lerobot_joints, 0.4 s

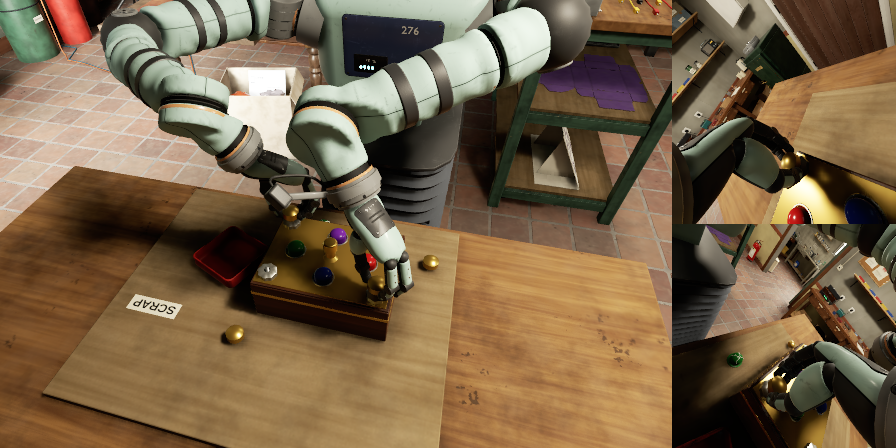R joints 92 54 -69 88 147 -83 -31, 506 -77 116, 0 -1 -100, -25 97 -1, 18, tips 12 24 104, 20 55 105, 5 55 104. L joints 117 28 -101 69 124 -115 159, 606 73 116, 0 1 -100, -51 -86 0, 19, tips 14 -24 104, 20 -55 105, 5 -55 105. Torso joints 210. Base. Camera 947 119 558, -68 -20 -70, -26 97 -2
{"right_j1.pos": 92.3, "right_j2.pos": 53.9, "right_j3.pos": -69.3, "right_j4.pos": 88.3, "right_j5.pos": 146.9, "right_j6.pos": -82.9, "right_j7.pos": -30.8, "right_grip.pos": 22, "right_thumb_x.pos": 11.8, "right_thumb_y.pos": 24.2, "right_thumb_z.pos": 104.1, "right_index_x.pos": 20.2, "right_index_y.pos": 54.6, "right_index_z.pos": 105.1, "right_middle_x.pos": 5.5, "right_middle_y.pos": 55.0, "right_middle_z.pos": 104.5, "left_j1.pos": 117.4, "left_j2.pos": 28.0, "left_j3.pos": -101.2, "left_j4.pos": 68.8, "left_j5.pos": 123.9, "left_j6.pos": -115.0, "left_j7.pos": 158.6, "left_grip.pos": 23, "left_thumb_x.pos": 13.8, "left_thumb_y.pos": -23.5, "left_thumb_z.pos": 103.8, "left_index_x.pos": 19.7, "left_index_y.pos": -55.0, "left_index_z.pos": 104.9, "left_middle_x.pos": 5.4, "left_middle_y.pos": -54.9, "left_middle_z.pos": 104.7, "t1.pos": 209.6, "forward.pos": 0.0, "left.pos": 0.0, "turn_left.pos": 0.0}

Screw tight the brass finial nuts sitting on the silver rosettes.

{"right_j1.pos": 101.4, "right_j2.pos": 64.2, "right_j3.pos": -83.3, "right_j4.pos": 109.6, "right_j5.pos": 108.2, "right_j6.pos": -53.2, "right_j7.pos": 26.0, "right_grip.pos": 3, "right_thumb_x.pos": 14.8, "right_thumb_y.pos": 39.2, "right_thumb_z.pos": 100.1, "right_index_x.pos": 19.2, "right_index_y.pos": 46.8, "right_index_z.pos": 103.3, "right_middle_x.pos": 5.5, "right_middle_y.pos": 48.0, "right_middle_z.pos": 102.5, "left_j1.pos": 106.6, "left_j2.pos": 44.3, "left_j3.pos": -86.2, "left_j4.pos": 90.3, "left_j5.pos": 93.0, "left_j6.pos": -91.2, "left_j7.pos": 112.9, "left_grip.pos": 4, "left_thumb_x.pos": 12.7, "left_thumb_y.pos": -35.6, "left_thumb_z.pos": 100.8, "left_index_x.pos": 18.7, "left_index_y.pos": -48.9, "left_index_z.pos": 103.8, "left_middle_x.pos": 5.4, "left_middle_y.pos": -48.7, "left_middle_z.pos": 102.6, "t1.pos": 210.7, "forward.pos": 0.2, "left.pos": 0.0, "turn_left.pos": 0.0}
